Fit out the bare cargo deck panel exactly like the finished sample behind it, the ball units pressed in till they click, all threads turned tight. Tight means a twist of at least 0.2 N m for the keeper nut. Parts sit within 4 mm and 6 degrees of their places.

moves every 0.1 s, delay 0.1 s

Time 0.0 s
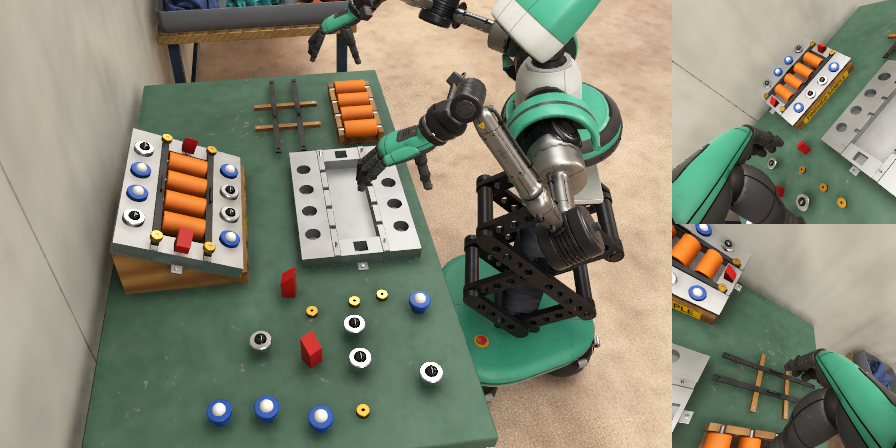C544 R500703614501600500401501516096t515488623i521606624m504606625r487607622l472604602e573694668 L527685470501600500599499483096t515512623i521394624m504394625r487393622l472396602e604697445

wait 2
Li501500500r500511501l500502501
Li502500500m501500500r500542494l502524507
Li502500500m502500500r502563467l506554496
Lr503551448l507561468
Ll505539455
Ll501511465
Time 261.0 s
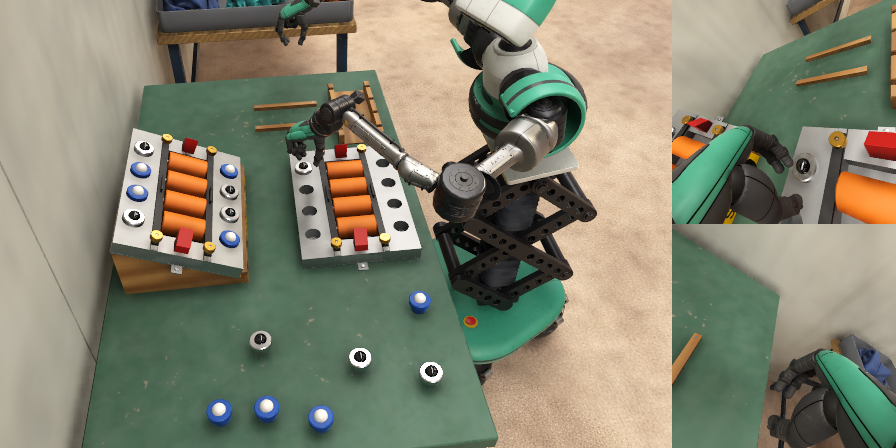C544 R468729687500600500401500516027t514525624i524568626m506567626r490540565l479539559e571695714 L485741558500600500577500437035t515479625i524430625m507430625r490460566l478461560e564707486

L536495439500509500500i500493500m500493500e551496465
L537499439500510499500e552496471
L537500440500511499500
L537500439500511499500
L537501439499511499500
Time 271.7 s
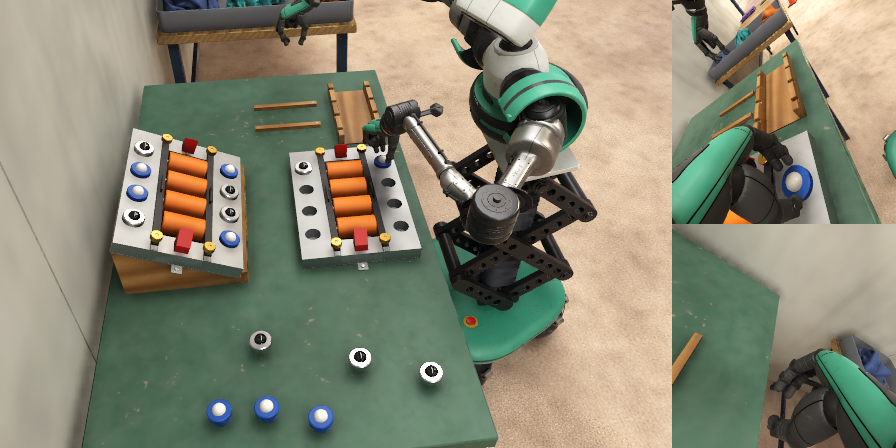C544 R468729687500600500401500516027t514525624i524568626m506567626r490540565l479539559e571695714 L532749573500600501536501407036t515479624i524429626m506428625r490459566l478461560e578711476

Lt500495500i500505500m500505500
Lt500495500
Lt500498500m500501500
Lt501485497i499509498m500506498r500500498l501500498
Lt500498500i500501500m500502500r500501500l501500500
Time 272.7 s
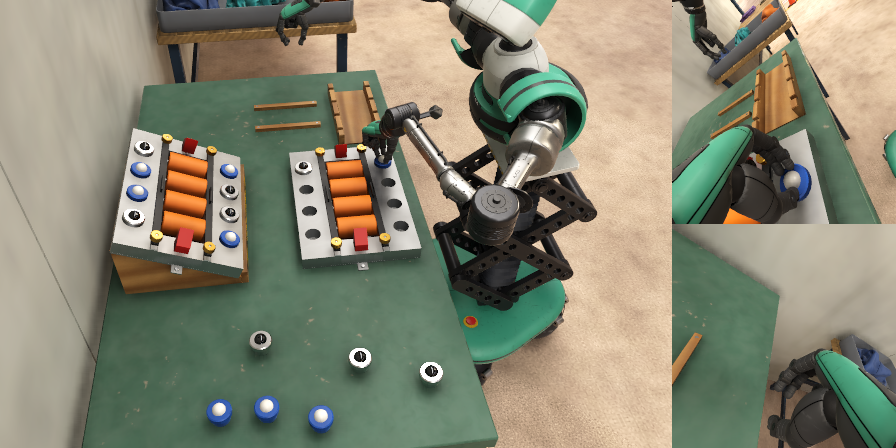C544 R468729687500600500401500516027t514525624i524568626m506567626r490540565l479539559e571695714 L532751573500600501536501407022t515471624i523436625m506434625r490460566l479461560e578712476

L501514499i500497500
L500517498
L500518498i501496501
L500518498498500498500t501496500i500498501m500501500
Lt501493499i500500501m500502500r500500498l500500499
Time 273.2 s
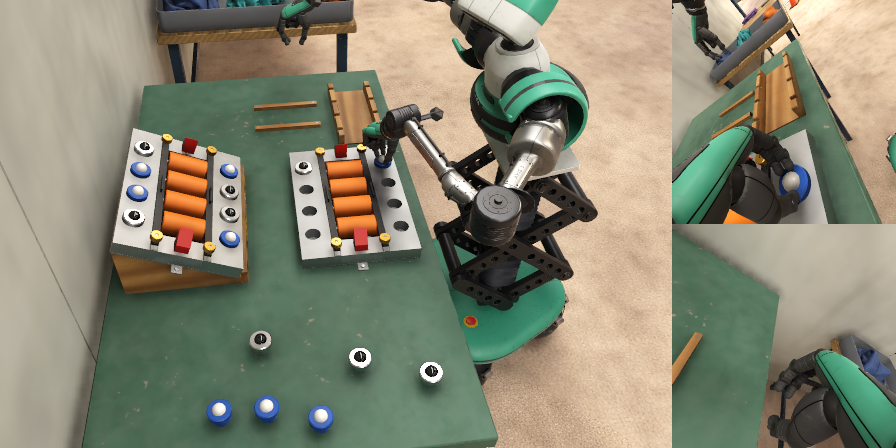C544 R469729687500600500401500516027t514525624i524568626m506567626r490540565l479539559e571695714 L532751574498600502536502407024t514474624i523436624m506434624r490460566l479461560e578713476

Ll500500498
L500517498r500500497
L500505498l501499498
L501490498
L501476498
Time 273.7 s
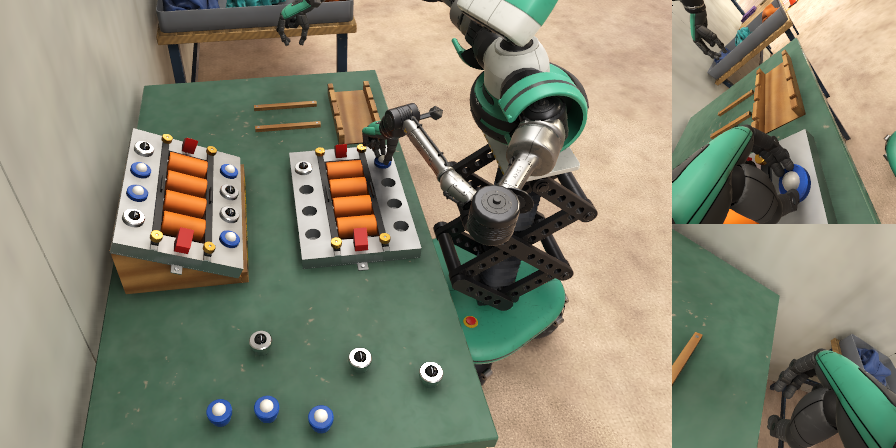C544 R468730687500600500401500516027t514525624i524568626m506567626r490540565l479539559e571695714 L532751573500600501536501407021t515471624i523436625m506436624r490460563l479460557e578713476

L501466500t500504501i501498501m500497501r500500502l500500502e496484500
L502474500
Lr500500502
Li500499500r500500502l500501501
hold
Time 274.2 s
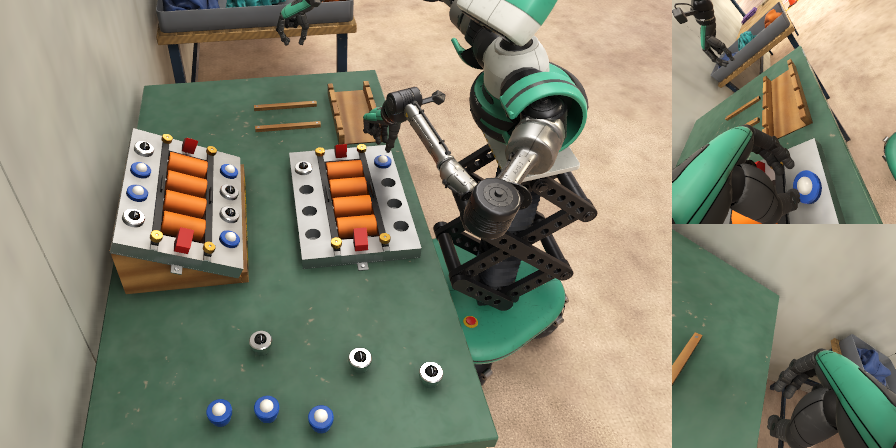C544 R468729687500600500401500516027t514525624i524568626m506567626r490540565l479539559e571695714 L532741573500600500536500407024t515472624i524434626m506433625r490460565l479460559e577708476

hold
hold
B500501500
B499506497
L500500500 B498513493
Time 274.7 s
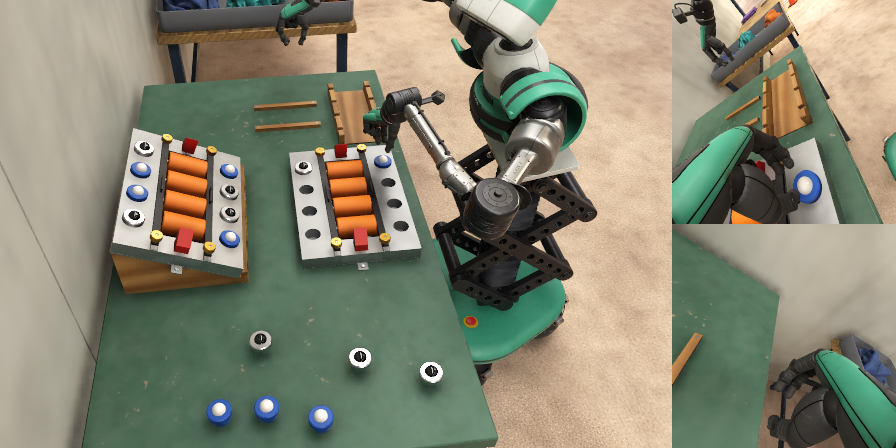C544 R468729687500600500401500516027t514525624i524568626m506567626r490540565l479539559e571695714 L532741573500600500536500407025t515473624i524433626m506433625r490460566l478461559e577708476

B496522489
B495529486
B493537482
B493543479
B492549476
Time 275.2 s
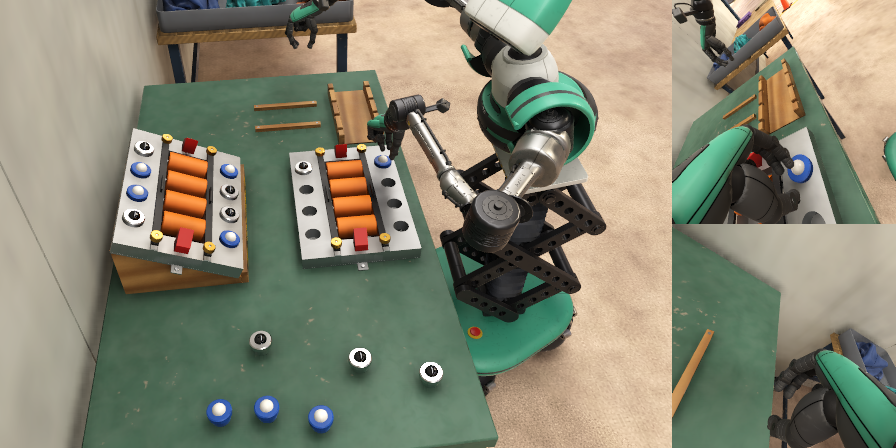C544 R477730681500600500402500520027t514525624i524568626m506567626r490540565l479539559e579695704 L535741564500600500532500405025t515473624i524433626m506433625r490460566l478461559e575708467

B492554473
B491558471
B490561470
B490562469
B490563468
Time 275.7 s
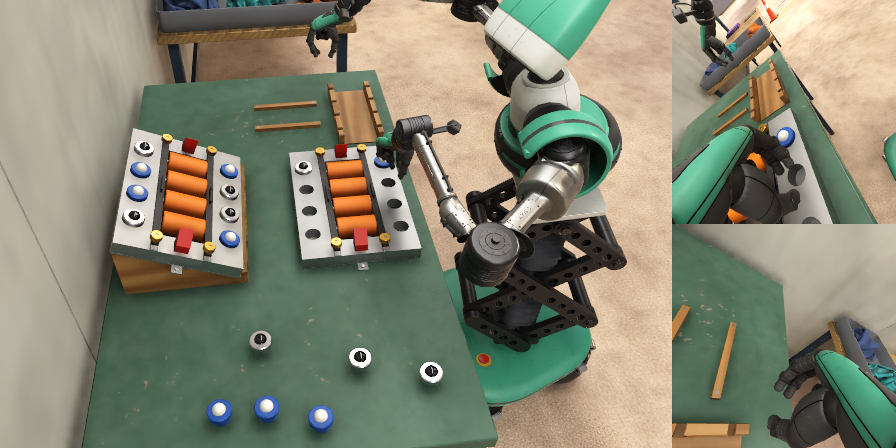C544 R493729667500600500405500530027t514525624i524568626m506567626r490540565l479539559e597695681 L540741545500600500522500403025t515473624i524433626m506433625r490460566l478461559e570708445

B491563469
B490562470
B491559471
B491556472
B492551474
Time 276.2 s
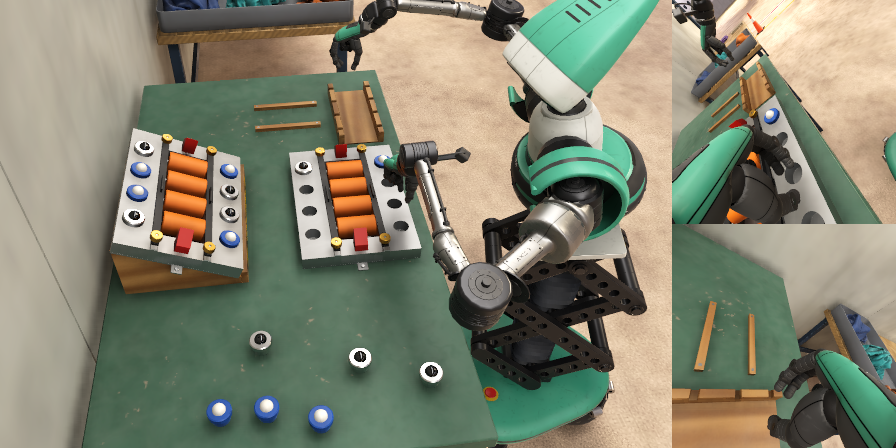C544 R509729650500600500408500540027t514525624i524568626m506567626r490540565l479539559e614695653 L542741523500600500512500401025t515473624i524433626m506433625r490460566l478461559e562708421

B492546477
R500501501 B494539480
B495533484
B496525488
B496517492
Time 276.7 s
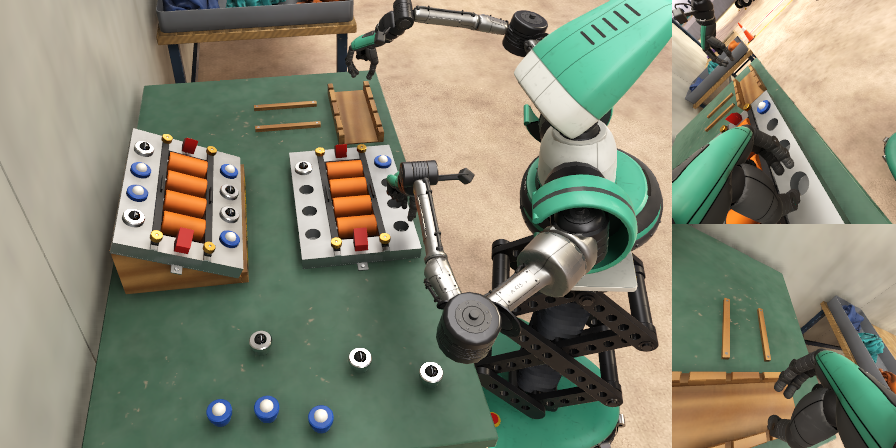C544 R519729638500600500412500547027t514525624i524568626m506567626r490540565l479539559e625695631 L543741509500600500504500400025t515473624i524433626m506433625r490460566l478461559e554708405

B498509495
hold
hold
hold
hold
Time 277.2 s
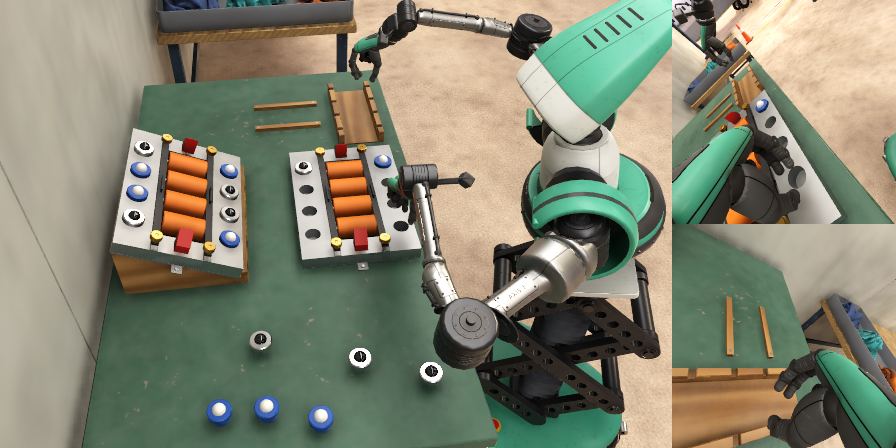C544 R521730636500600500412500548027t514525624i524568626m506567626r490540565l479539559e627695627 L543741507500600500503500400025t515473624i524433626m506433625r490460566l478461559e552708401

hold
L494500485500499500500t500503500i500497500m500497500
L487500470500498500500t500509500i500491500m500491500
L480501453500496500500t500514500i500486500m500486500
L476501443500494500500t500512500i500488500m500488500
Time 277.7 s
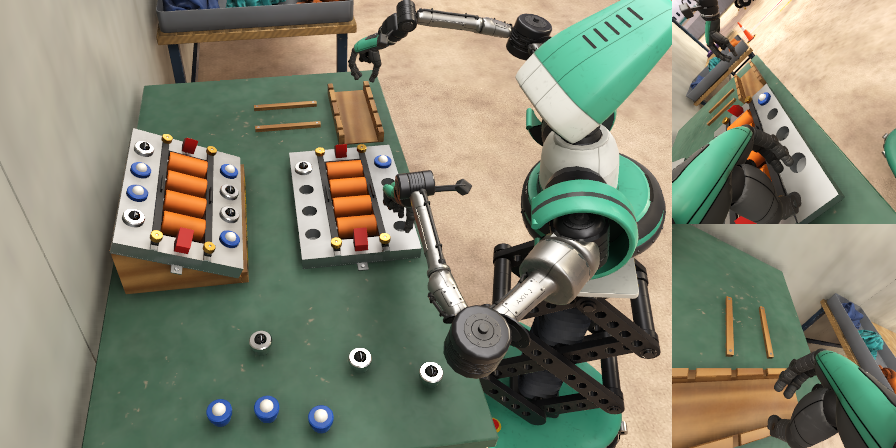C544 R521730636500600500412500548027t514525624i524568626m506567626r490540565l479539559e627695627 L539741500500600500505500400036t515478624i524428626m506428625r490460566l478461559e556707397

L473502437500493500500
L473501437499492500500
L473501437499491500500
L473501437499491500500
L473501437500491500500
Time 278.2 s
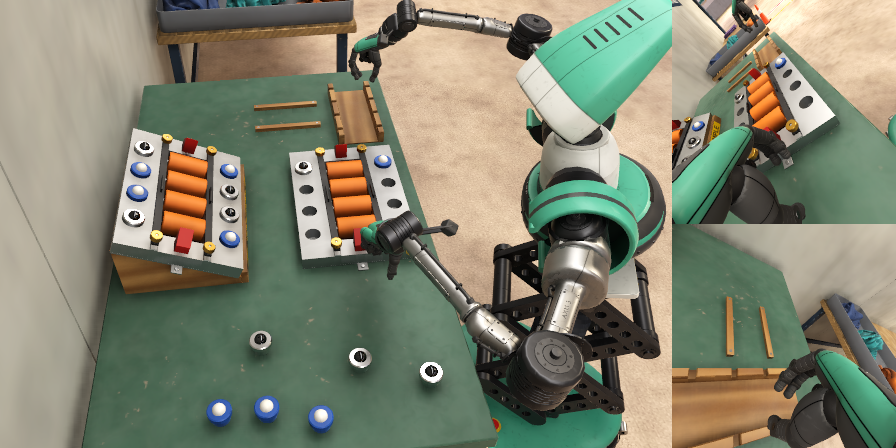C544 R521730636500600500412500548027t514525624i524568626m506567626r490540565l479539559e627695627 L526742468500600500519500402055t515488624i524418626m506418625r490460566l478461559e578702380

L473501437500490500500
L473501437499490500500
L473501438499490500500
L473501438500490500500
L473502437500490500500
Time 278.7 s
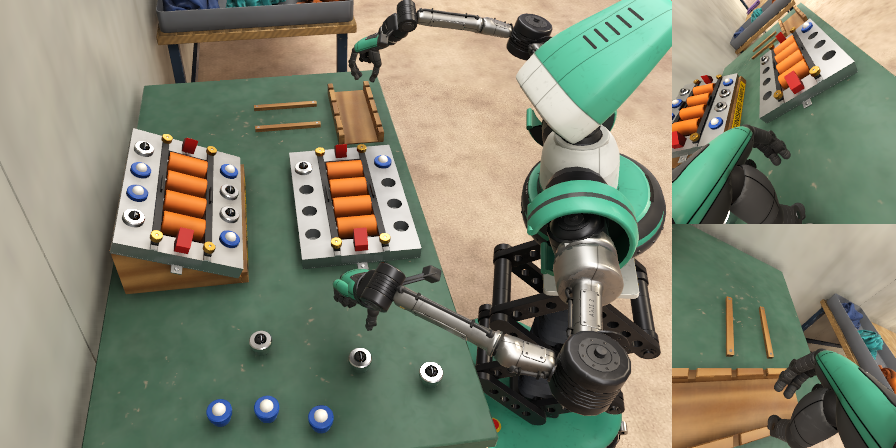C544 R521730636500600500412500548027t514525624i524568626m506567626r490540565l479539559e627695627 L512742436500600501536501407055t515488624i524418626m506418625r490460566l478461559e592696375

L473501437499491500500
L473501438499492500500
L473501439500492500500
L474502442500493500500
L479501451499495500500
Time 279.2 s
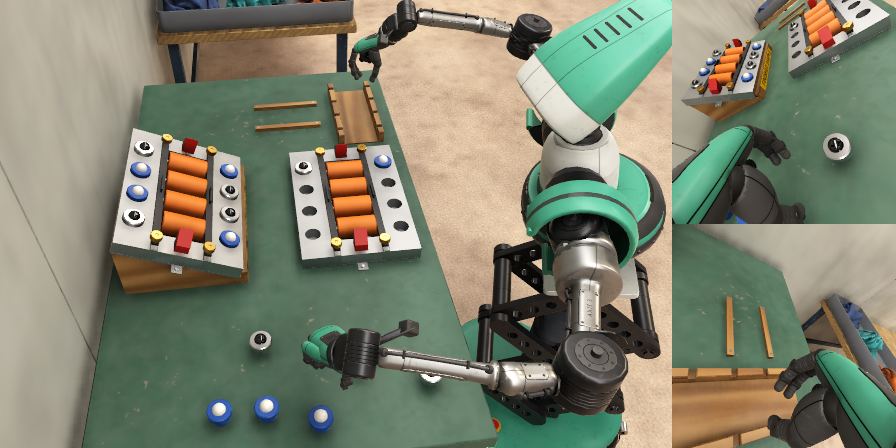C544 R521730636500600500412500548027t514525624i524568626m506567626r490540565l479539559e627695627 L498743404500600501550501413055t515488624i524418626m506418625r490460566l478461559e591696375

L484500464499497500500
L491500481
hold
hold
hold
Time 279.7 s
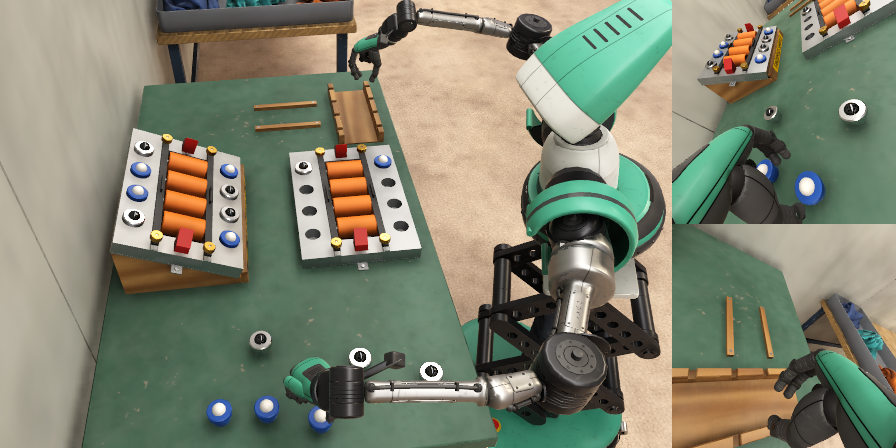C544 R521730636500600500412500548027t514525624i524568626m506567626r490540565l479539559e627695627 L493744391500600500553500415055t515488624i524418626m506418625r490460566l478461559e585699377

hold
L501515500
L502530500
L502534499
L500527499
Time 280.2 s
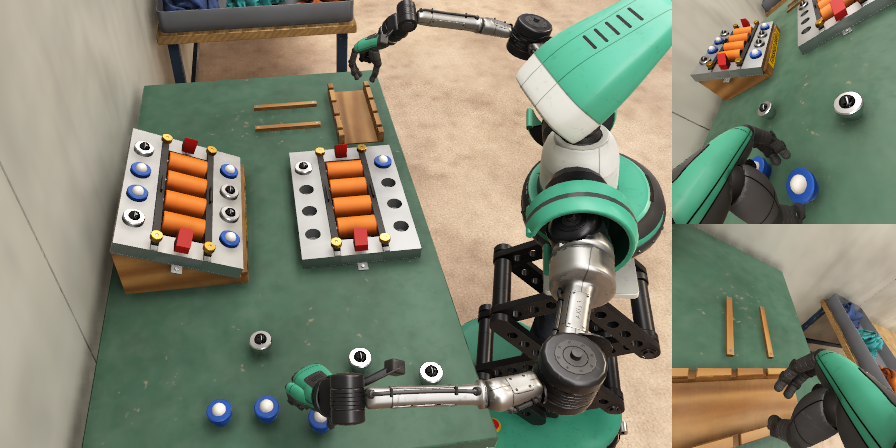C544 R521730636500600500412500548027t514525624i524568626m506567626r490540565l479539559e627695627 L493751392500600500553500415055t515488624i524418626m506418625r490460566l478461559e585700377

L500516500
hold
hold
hold
Lt500494500i500506500m500506500
Li500510500m500511500
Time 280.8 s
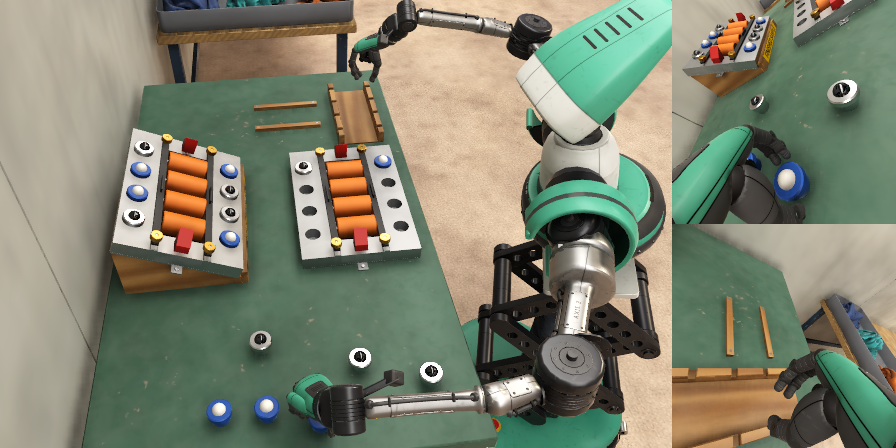C544 R521729636500600500412500548027t514525624i524568626m506567626r490540565l479539559e627695627 L493757391500600500553500415055t515488624i524418626m506418625r490460566l478461559e585700377

Li500505500m500505500
Lt500496500i500505500m500505500
Lm500502499
Lt501489498i499507498m500506498r500500498l500499498
Lt502480496i499510498m500509497r500500497l501500497
Lt502478495i499510497m500510497l501499497
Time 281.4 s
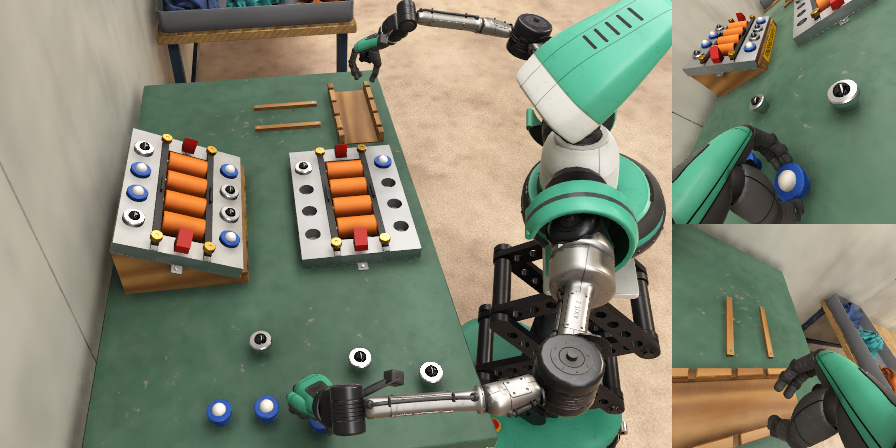C544 R521730636500600500412500548027t514525624i524568626m506567626r490540565l479539559e627695627 L493757391500600500553500415041t515483624i524427626m506426625r490460566l478461559e585700377

L500492502t502478495i499512498m500511497r500500497l501499498
L500479507r500500497l501500498
L499470520i498512498r500500497l500500498
L498470540r500500497l500500498
L496477556
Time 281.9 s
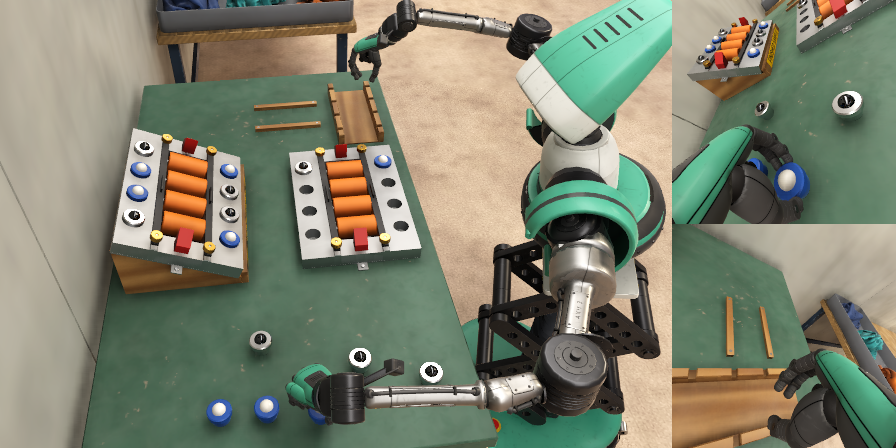C544 R521729636500600500412500548027t514525624i524568626m506567626r490540565l479539559e627695627 L493750395500600500553500415039t515481624i525428626m506427625r490460561l479460555e586699377

L495485564r500499497l500499498
L495492566500500500500
L495496567
L496499567t501478495r499499498l500499498
L496500567
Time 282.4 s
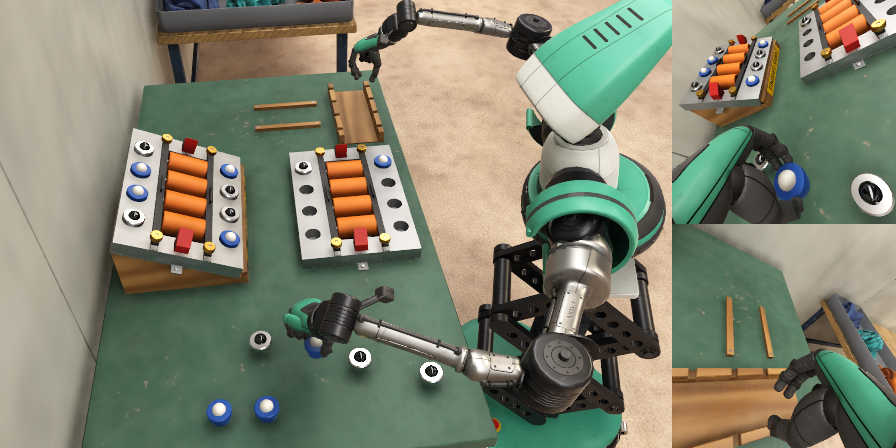C544 R521730636500600500412500548027t514525624i524568626m506567626r490540565l479539559e627695627 L491743426500600499553499415039t515481624i524428626m506427625r490459558l479459552e580702379

L496499567e473509516
L495499566r500498499
L495499566
L496500567
L496499567
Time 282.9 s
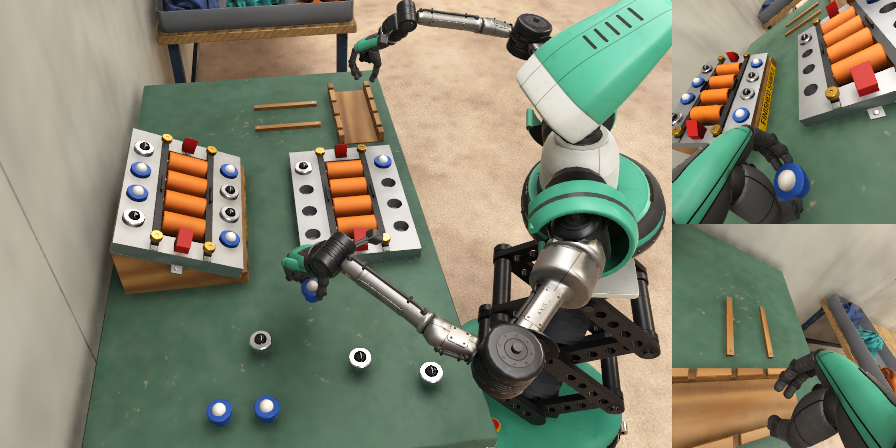C544 R521729636500600500412500548027t514525624i524568626m506567626r490540565l479539559e627695627 L488743460500600499553499415039t514481624i524428626m506427625r490457556l478458551e565708389

L496500566
L496499566e469503539
L496500566e471501542
L495499567e473500546
L496500567
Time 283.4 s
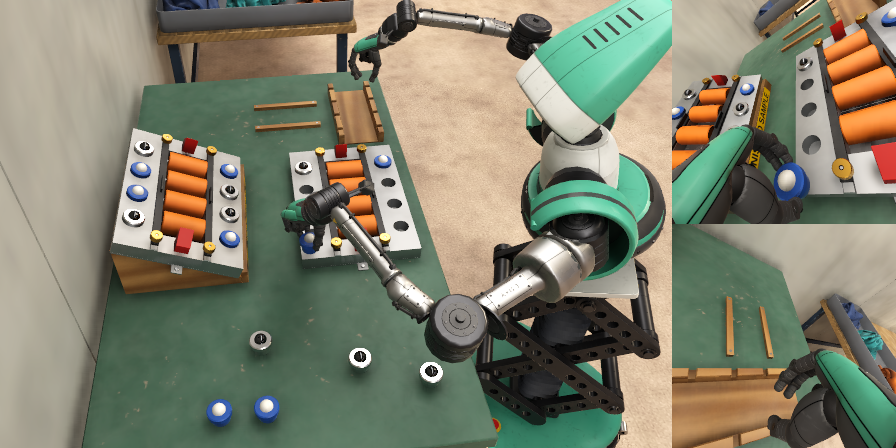C544 R521729636500600500412500548027t514525624i524568626m506567626r490540565l479539559e627695627 L486743494500600499552499415039t514481624i524428626m506427625r490457555l478458551e548711408

L496499567
L496500566501500500500
L496501565
L496502564
L496504557e497493553
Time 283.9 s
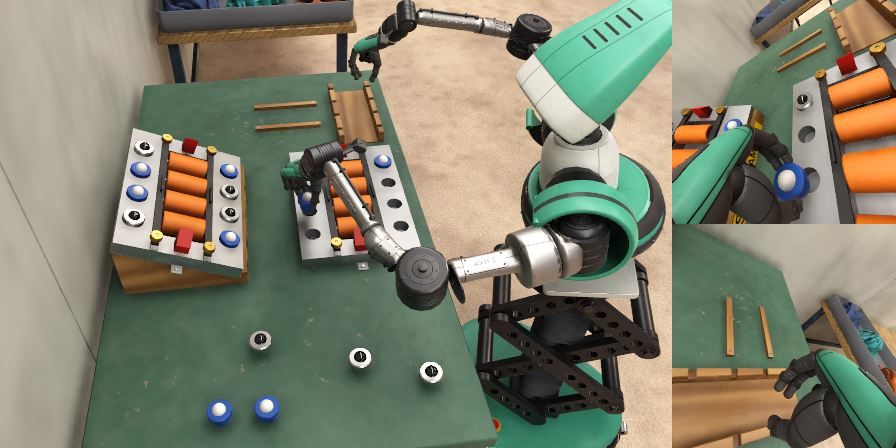C544 R521730636500600500412500548027t514525624i524568626m506567626r490540565l479539559e627695627 L484743528501600500552499415039t514481624i524428626m506427625r490457555l478458551e538711436

L497506544
L498506527
L498503511
Lt503478495
L499500499
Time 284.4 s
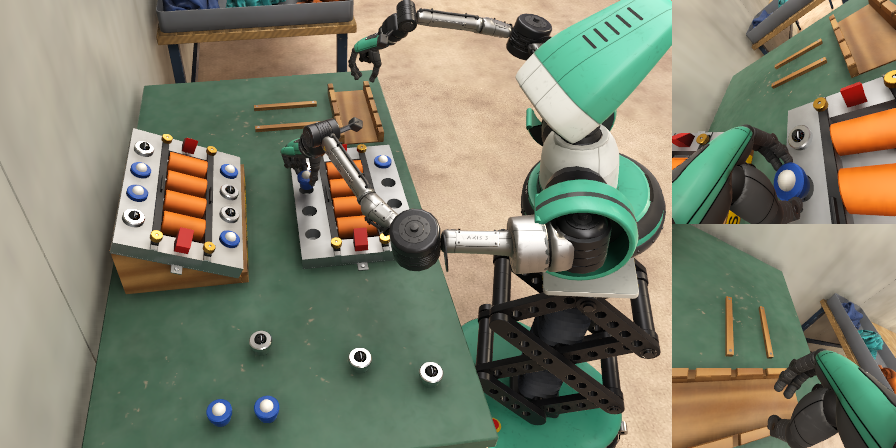C544 R521730636500600500412500548027t514525624i524568626m506567626r490540565l479539559e627695627 L482746548500600499552499415039t514481624i524428626m506427625r490457555l478458551e537709455

hold
L500502499
L499505499
L498508498
L499510499
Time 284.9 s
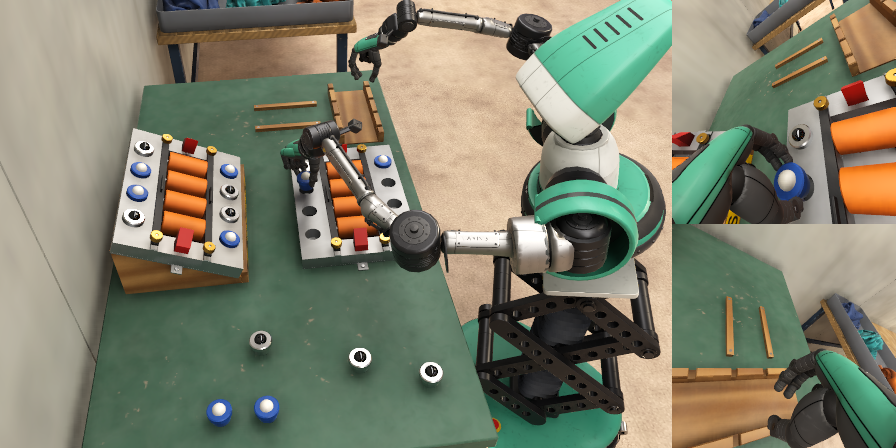C544 R521730636500600500412500548027t514525624i524568626m506567626r490540565l479539559e627695627 L482747547500600500552500415039t515481624i524428626m506427625r490457555l478458551e537709455

L499510499
L500510500
L499512499
L500510500
L500506500
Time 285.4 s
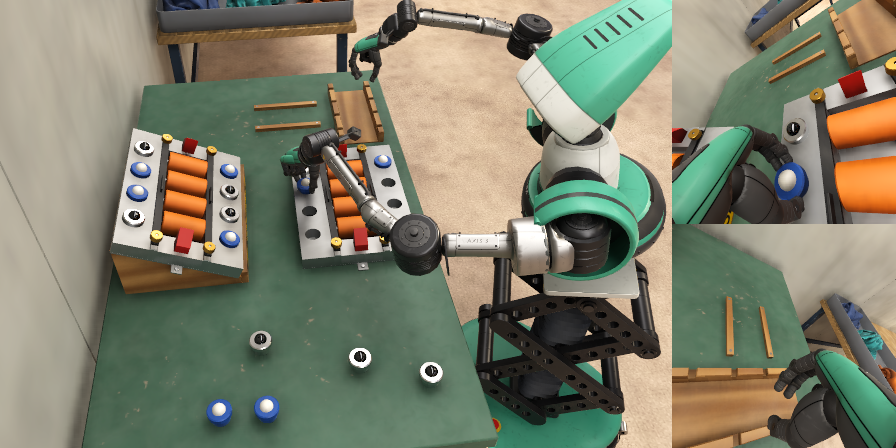C544 R521730636500600500412500548027t514525624i524568626m506567626r490540565l479539559e627695627 L482752547500600500552500415039t516482624i524428626m506428625r490457555l478458551e538712455

hold
hold
Lt500478495m500509498
hold
Lt500489498i499506499m500505499
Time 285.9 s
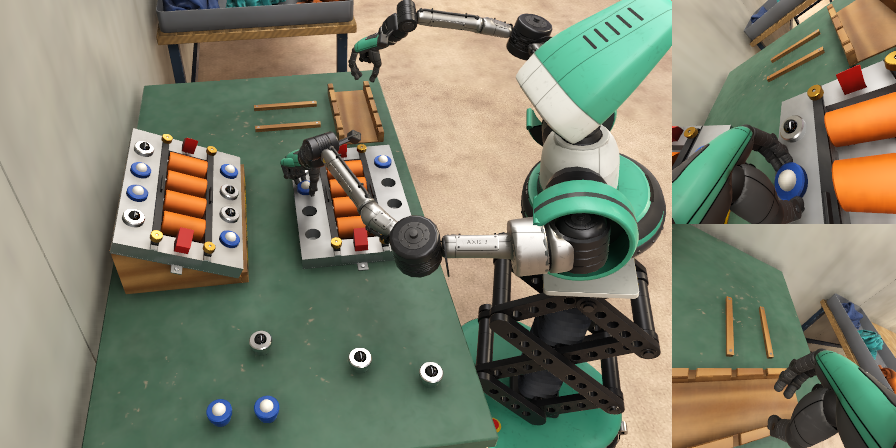C544 R521730636500600500412500548027t514525624i524568626m506567626r490540565l479539559e627695627 L482754547500600500553500415039t516482624i524428626m506428625r490457555l478458551e538713455

L500499499t501500500i500501500m500500499
Lt500501500i500499500m500499500
L500499498t500501500i500498500m500498500
L501496498t500501500i500498500m500498500
L501490499t500502500i500497500m500497500
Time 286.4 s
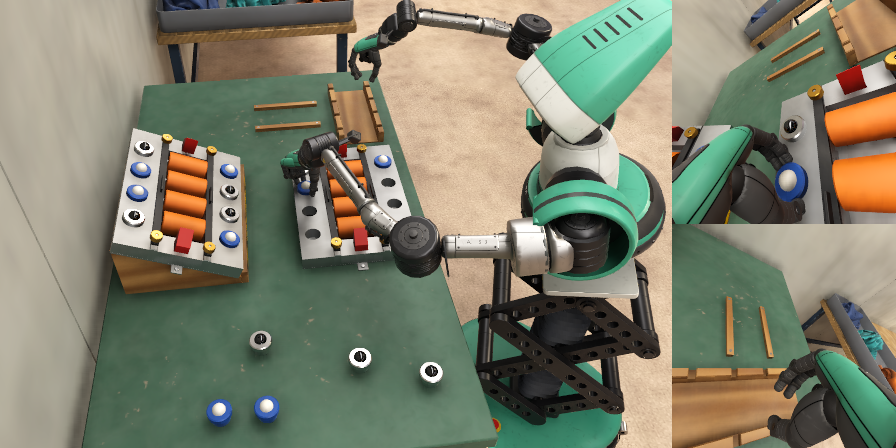C544 R521730636500600500412500548027t514525624i524568626m506567626r490540565l479539559e627695627 L482753547500600500552500415043t516484624i525426626m506426625r490457555l478458551e538713455

L501488500t499504500i499493500m500495500r500502504l500501503
L500491500t499503500i499495500
L500495500t499492500i499507500m500507500r500502510l501502508
L500497500t499487500i500512500m500512500l501502507
Lt500487500i500512500m500511500
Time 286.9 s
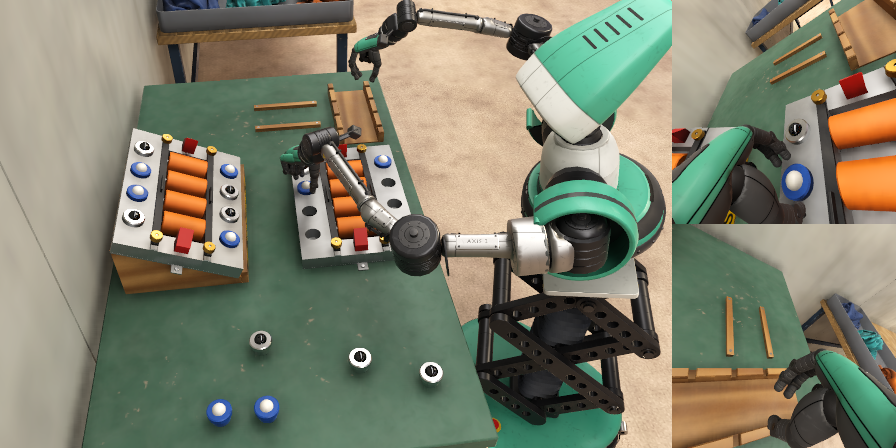C544 R521730636500600500412500548027t514525624i524568626m506567626r490540565l479539559e627695627 L482750547500600500553500415049t515486624i524421626m506422625r490459561l478460555e538711454

Lt501488497i500506498m500505498r500500501l500500501
Lt500501500i500503500m500502500
Lt500498499i500503499m500502499
L500501500t501482495i499512498m500510497r500500498l500500499
L500502500t500501501i500499500m500500501r500500501l500500501
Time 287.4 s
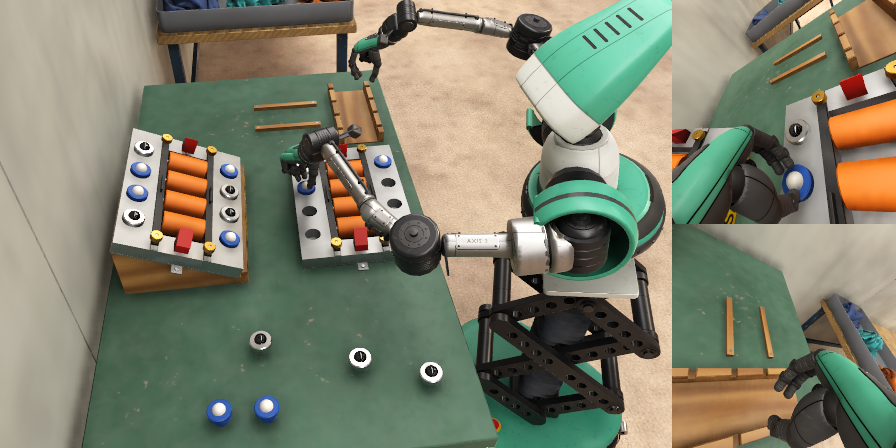C544 R521730636500600500412500548027t514525624i524568626m506567626r490540565l479539559e627695627 L482749547500600500552500415025t515473624i524434625m506434625r490460566l479461559e538711454

L500504500t500496500i500501500m500502500r500501500l501500500
L500506499t499511503i501494501m500495502r500500501l501500501
L500508499
L500509500
L500513500t499506502i500497501
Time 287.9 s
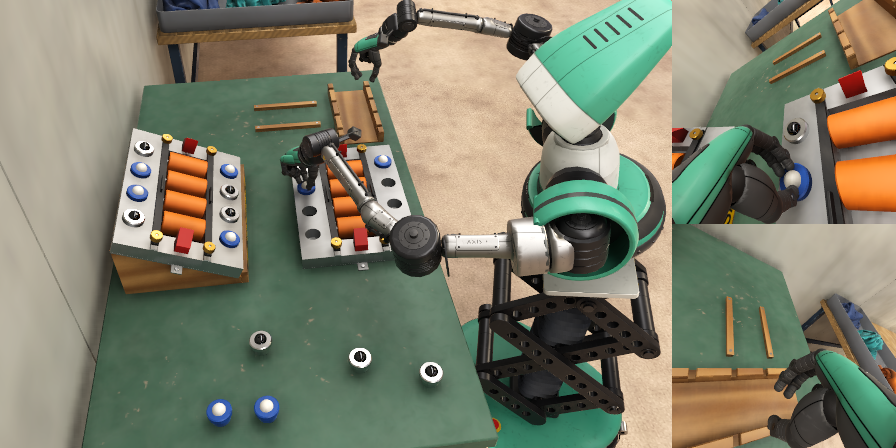C544 R521729636500600500412500548027t514525624i524568626m506567626r490540565l479539559e627695627 L482751547500600500552500415019t516469623i524436625m506435625r490460566l479461560e538712454

L500517499t499506502m500498501
L500519499t499507501i500496501
L499519499
Lt501509502i499500500
Li500501500
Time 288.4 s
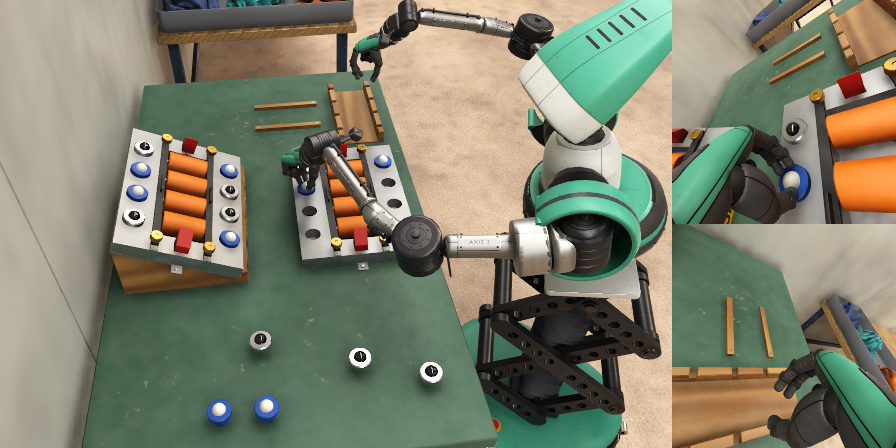C544 R521729636500600500412500548027t514525624i524568626m506567626r490540565l479539559e627695627 L482751547499600501552501415022t514470623i524432626m506434625r490460566l479461560e538712455

Lt501506502m501500500
L499512498t502496500i500505499m500503499r500500498l500500499
L499499498t502489498i499508498m500506498r500500497l500500497e499496497
L501489490t502493498i499506498e497493487
L505479475t501499500i499504499m500501500r500500497l501500497
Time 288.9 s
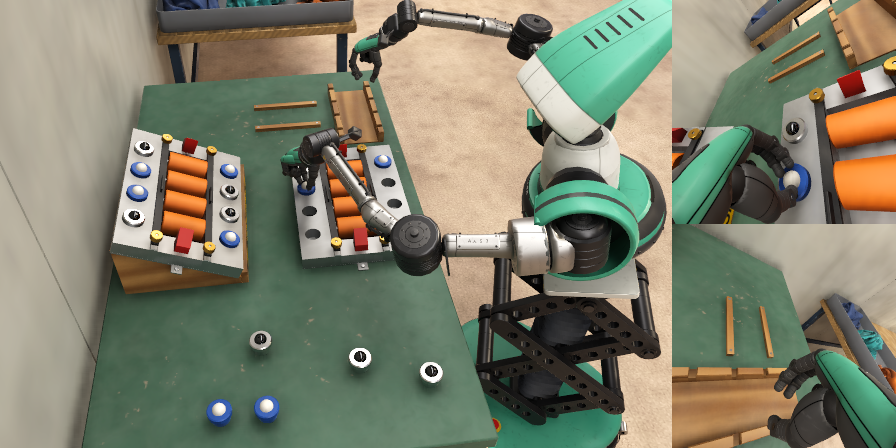C544 R521730636500600500412500548027t514525624i524568626m506567626r490540565l479539559e627695627 L482751547500600499552499415015t515466623i524435625m506438624r490460564l479461558e538712455

L511479457t500505501i500497500m500497501l501500499
L514485443t499513502i501490501m500489502r500500501l500500501
L516493435t499520502i501484501m500483502l500500503
L516497433t500519501i501484501m500483501r500499503e515502435
L516499433r500500502l500500502e521499437
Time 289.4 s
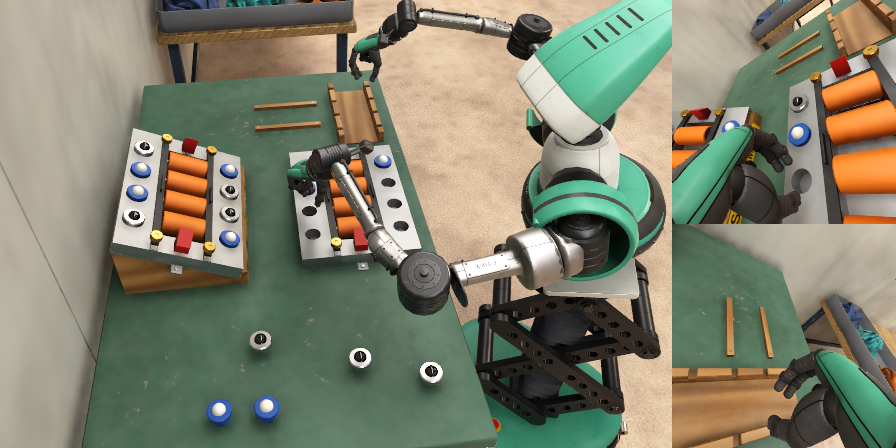C544 R521729636500600500412500548027t514525624i524568626m506567626r490540565l479539559e627695627 L488744522499600500553501415039t515479624i524425625m506426626r490460564l479461558e539712431

L516500432t500506500r500500502
L516500432
L517500432
L516500433
L516500433
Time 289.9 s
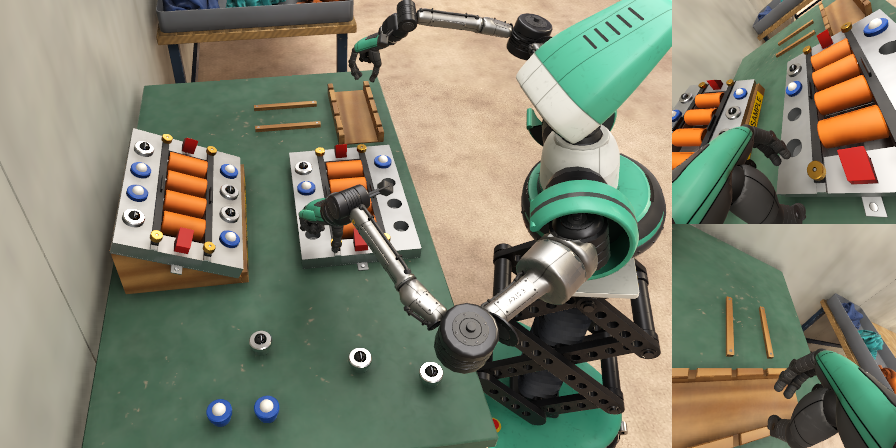C544 R521729636500600500412500548027t514525624i524568626m506567626r490540565l479539559e627694627 L496744488500600501553501415055t515488624i524418626m506418625r490460566l479461559e553711401

L516500432
L516500432499500500500
L516500432
L516499433
L517500433
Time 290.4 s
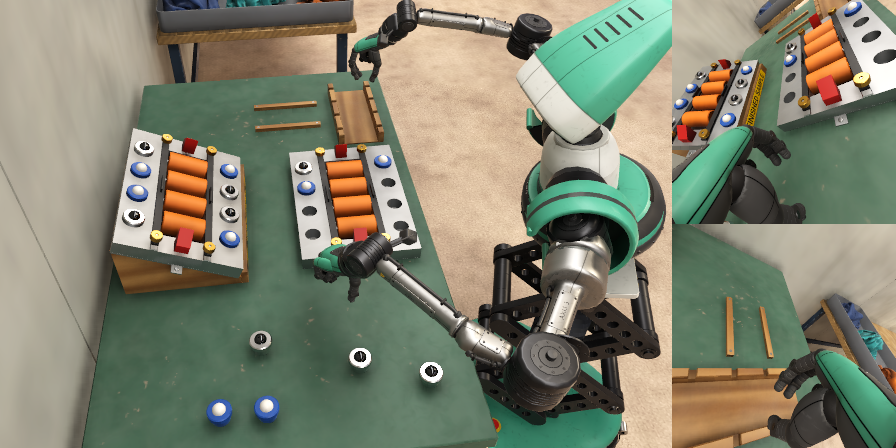C544 R521729636500600500412500548027t514525624i524568626m506567626r490540565l479539559e627695627 L504744454499600500553500415055t515488624i524418626m506418625r490460566l479461559e577703380

L516500434e546477486
L514500441
L511499454
L507500471
L503500486
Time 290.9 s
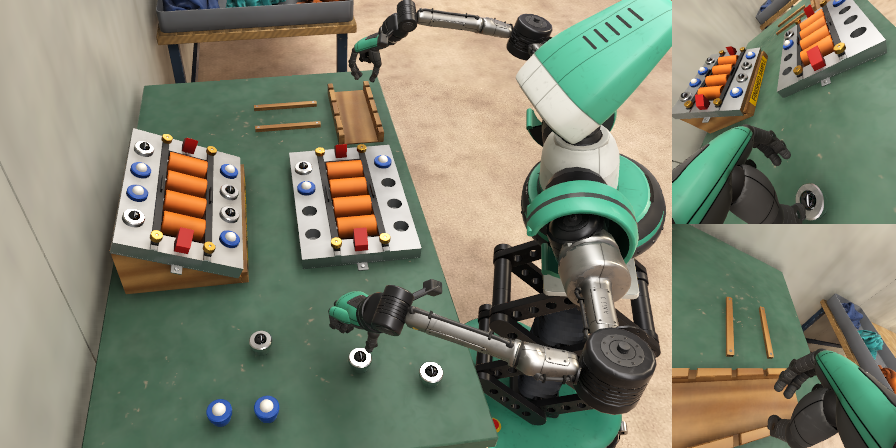C544 R521729636500600500412500548027t514525624i524568626m506567626r490540565l479539559e627695627 L511743425499600501553501415055t515488624i524418626m506418625r490460566l479461559e599693374

hold
L500500500
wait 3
L500500501
hold
hold
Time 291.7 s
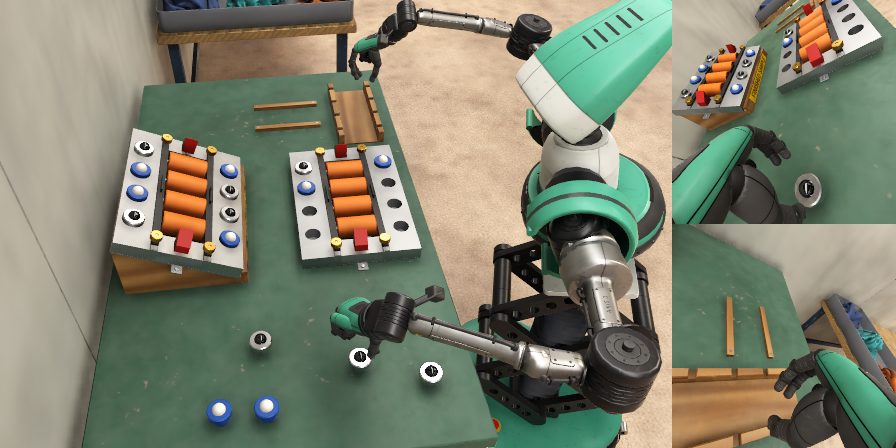C544 R521729636500600500412500548027t514525624i524568626m506567626r490540565l479539559e627695627 L512744423500600500553500415055t515488624i524418626m506418625r490460566l479461559e601692374

hold
L501510499500501500500
L501520498
L501526498
L500526498
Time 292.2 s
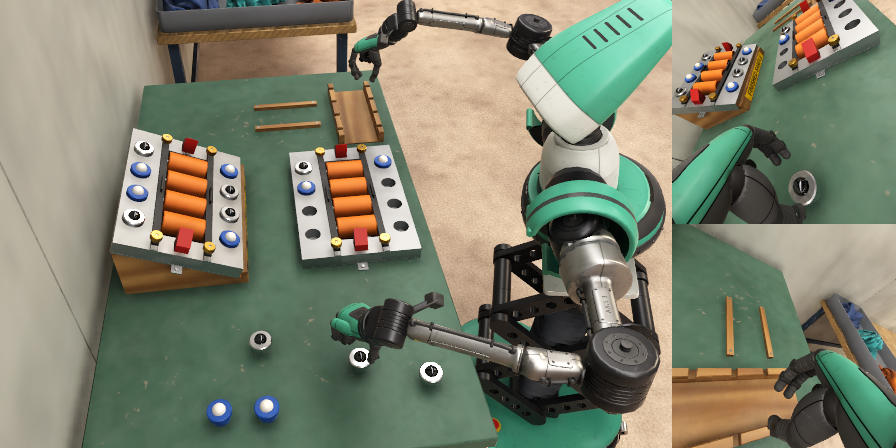C544 R521730636500600500412500548027t514525624i524568626m506567626r490540565l479539559e627695627 L512749423500600500552500415055t515488624i524418626m506418625r490460566l479461559e601692374

L500522499499500500500
L500517500
L500509500
hold
hold
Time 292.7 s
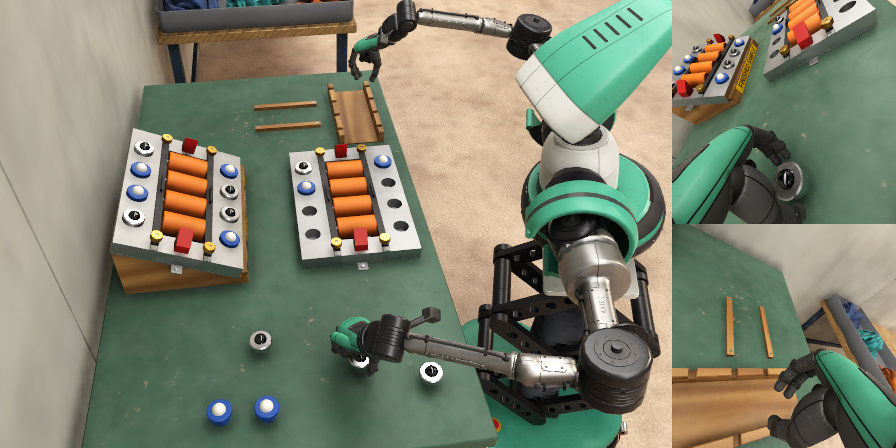C544 R521730636500600500412500548027t514525624i524568626m506567626r490540565l479539559e627695627 L512758423500600499552499415055t515488624i524418626m506418625r490460566l479461559e599693374

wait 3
Lt500493500i500506500m500505500
Li500510500
Li500505500m500505500
Lt500496500i499505500m500505500
Lt500501500i499501500m500505500
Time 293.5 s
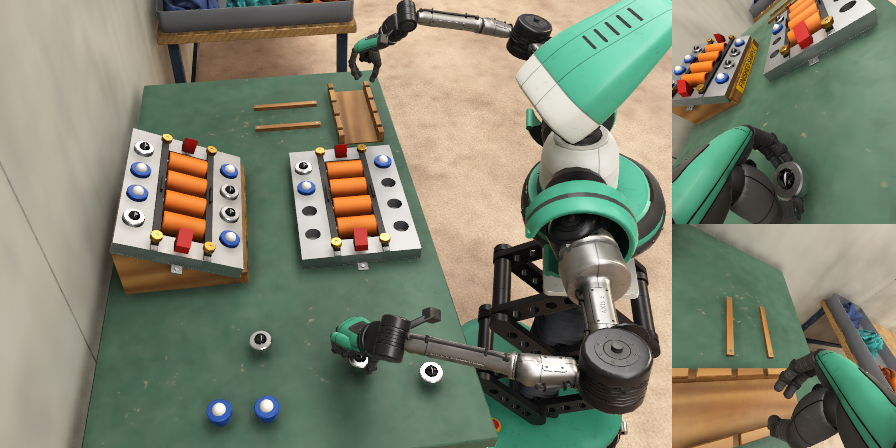C544 R521730636500600500412500548027t514525624i524568626m506567626r490540565l479539559e627695627 L512757423500600499552499415043t515483625i524425626m506424625r490460566l479461559e599693374

Lt501493499i499505499m500503499r500500499l500500499
Lt501484497i499509498m500505498r500500497l500500497
Lt502477495i499511498m500508497l501500497
L501491501i499511498r500500497
L501476502t502478495i499513497m500510497r500500497l501499498
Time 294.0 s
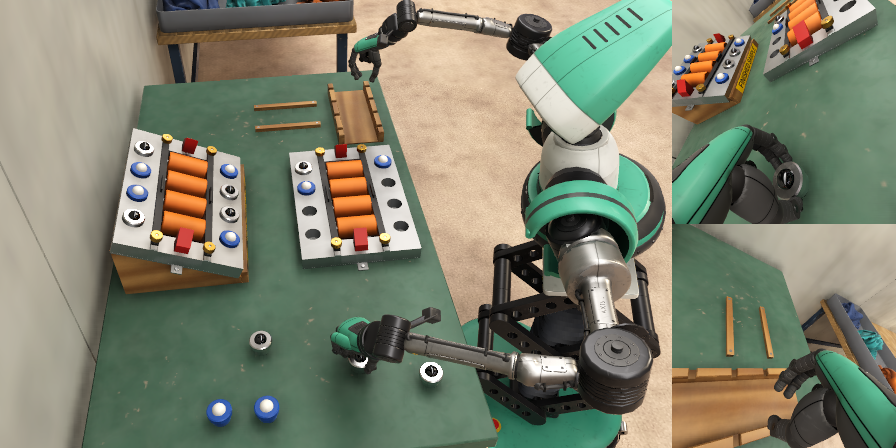C544 R521730636500600500412500548027t514525624i524568626m506567626r490540565l479539559e627695627 L512757423500600499552499415039t515481624i524427625m506426625r490460563l479461557e599693374

L502460510l500500498
L504450523r500500497l500500498
L507452539r500500497l500500498
L510462552
L511476561r500499498l500499498
